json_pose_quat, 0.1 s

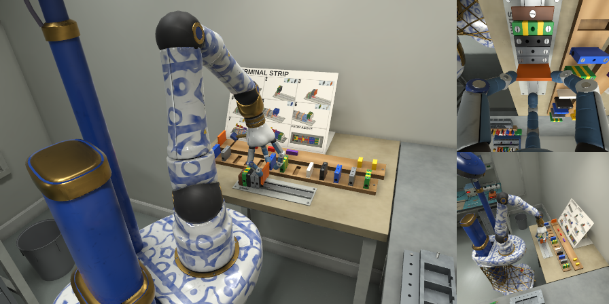R 401 90 85, 9 -23 -97, 98 -16 13, 50, tips 0 -38 147, 34 22 147, -18 11 143. Base. Camera -259 -495 675, 56 65 -51, 72 -68 -9
{"arm": {"position": [0.401, 0.090, 0.085], "rotation": [0.119, 0.761, 0.636, -0.042], "gripper": 0.050, "thumb": [0.000, -0.038, 0.147], "index": [0.034, 0.022, 0.147], "middle": [-0.018, 0.011, 0.143]}, "base": [0.000, 0.000, 0.000]}

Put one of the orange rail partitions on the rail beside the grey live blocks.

{"arm": {"position": [0.400, 0.092, 0.082], "gripper": 0.035, "thumb": [0.000, -0.025, 0.143], "index": [0.023, 0.005, 0.142], "middle": [-0.018, 0.010, 0.142]}}
